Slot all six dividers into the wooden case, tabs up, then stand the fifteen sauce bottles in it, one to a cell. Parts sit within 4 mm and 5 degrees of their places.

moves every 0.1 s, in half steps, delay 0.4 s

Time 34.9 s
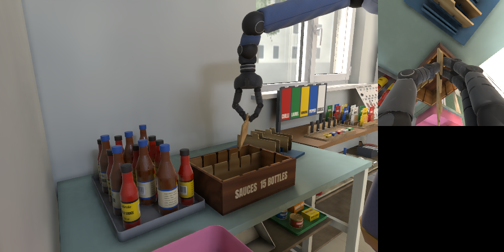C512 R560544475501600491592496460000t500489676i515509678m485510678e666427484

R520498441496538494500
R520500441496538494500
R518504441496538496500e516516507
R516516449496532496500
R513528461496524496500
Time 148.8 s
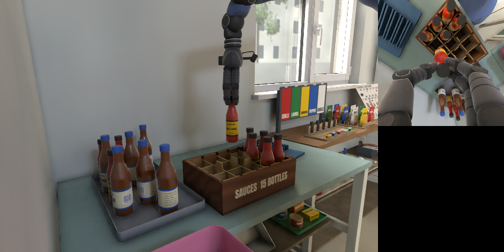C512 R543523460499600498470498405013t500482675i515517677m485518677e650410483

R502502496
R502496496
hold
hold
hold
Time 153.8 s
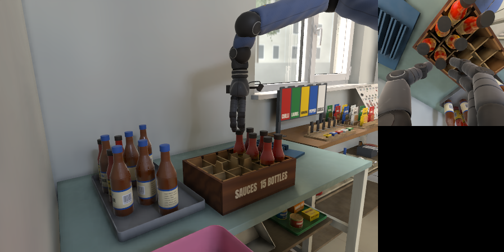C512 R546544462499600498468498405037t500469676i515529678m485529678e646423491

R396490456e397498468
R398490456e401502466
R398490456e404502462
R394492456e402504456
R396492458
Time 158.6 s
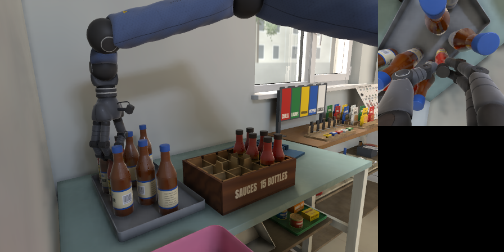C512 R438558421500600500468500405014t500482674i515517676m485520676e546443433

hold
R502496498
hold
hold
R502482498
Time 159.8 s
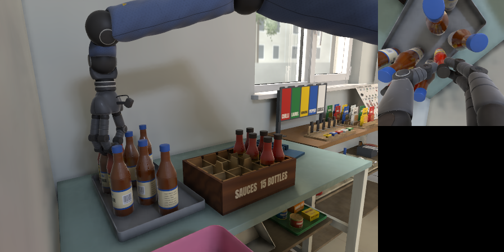C512 R438549420500600500468500405012t500483675i515513676m485521678e548437431

R528386499500498498500t500522490i500494498m500473489e527436465
R546394500e543426478
R574412503e565426514
R594434504e578438545
R608464506498498500500e585452569
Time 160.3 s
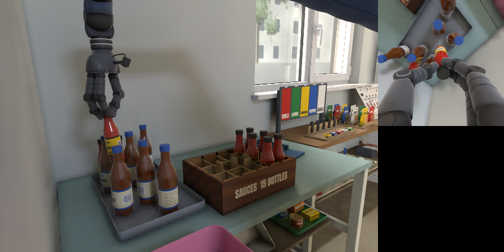C512 R439519420500600500468500405009t500484675i515509674m485522678e554420422

R612486506498496498500e589466579
R614506504i500494498m500472488e585480583
R614512502498498498500e583488581
R614518502e583494577
R614518502498498498500e583500571
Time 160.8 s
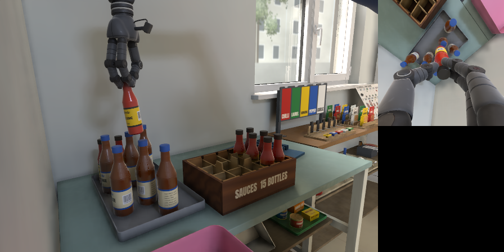C512 R461502421499600500469500405009t500484675i515509675m485523678e576403436

R614518502498496498500e583502567
R614518504i500495499e582504563
R612518502e582506559
R612518502498498498500e584508555
R614516502
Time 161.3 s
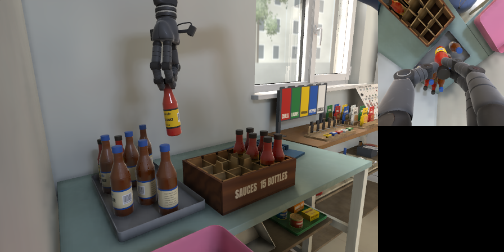C512 R491506423499600500472499404009t500484675i515509675m485523678e600400456

R614516502500496498500t500520490i500496499
R614518502
R612520502498498498500e590516543
R606524502498498498500t500520491i500497499e588520539
R598530502e577524537
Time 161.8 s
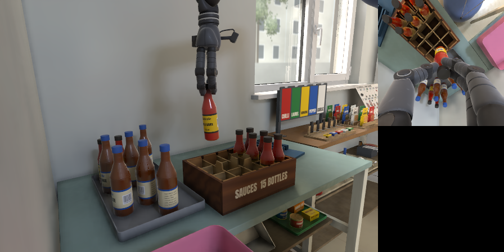C512 R521511425499600499473499404009t500484675i515509675m485522678e624401470

R572544501500498498500e547532534
R542552500e517532529
R518546497t500519491i500498500e499526520
R506528496e496518512
R502512496e498512508
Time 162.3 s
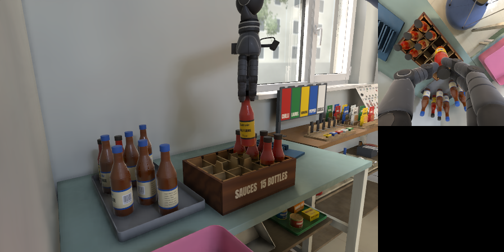C512 R549519426499600499475498403009t500484675i515509675m485522678e644406479

R502504496e500508506
Rt500518491i500499499m500473488e502504504
Ri500499500
Rt500518492
Rt500519491
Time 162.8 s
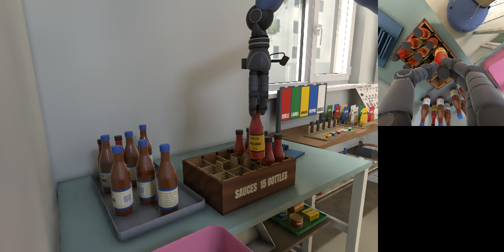C512 R553528426500600499476498403009t500484675i515509676m485522678e643410482

Rm500472488
hold
R498496498
hold
hold
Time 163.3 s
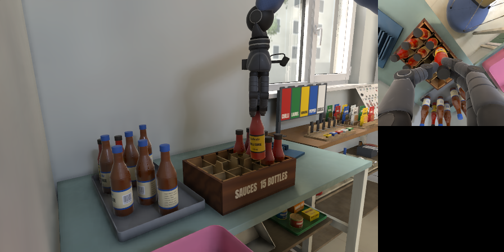C512 R553528426500600498476498403009t500484675i515510676m485522678e643410482

R500496496
hold
Rt500518491i500500501m500472487
R500490496
R502480498500500504500
R504474498500500506500
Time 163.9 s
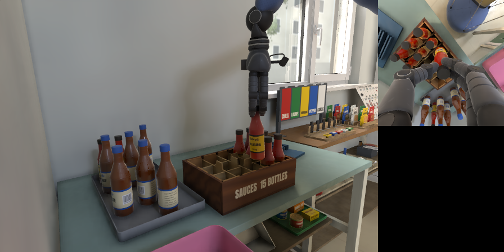C512 R553529426500600498476498403009t500484675i515510676m485522678e643410482

R506472498500498508500
R504486498500498508500
R502508498
R500522496t500517492i500501500e501516514
R498518496e496510508
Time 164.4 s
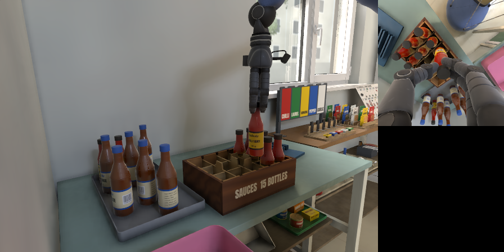C512 R553525426496600498476498403010t500484675i515510676m485522678e647410482

R500508496e502508508
R502502496e504508508
R502500496e506506506
Rt500518492m500471487e506504504
hold
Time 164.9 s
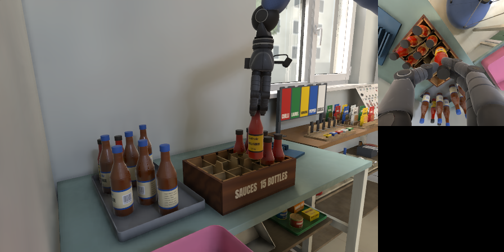C512 R553529426494600498477497403010t500484675i515510676m485522678e647412484

hold
R500502498
R500510498500500502500
R500522496
R502530496e488516508
R500540496e482520511
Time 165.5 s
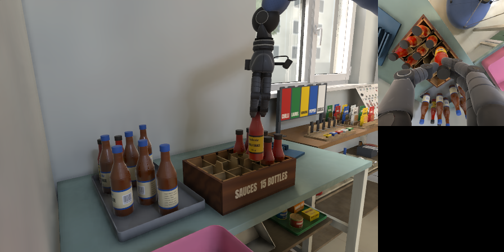C512 R553529426494600498477497403010t500484675i515510676m485522678e647412484

R500546498e483526515
R500556498i500502501m500471486
R502562498
R500562496
R500554496e477534515
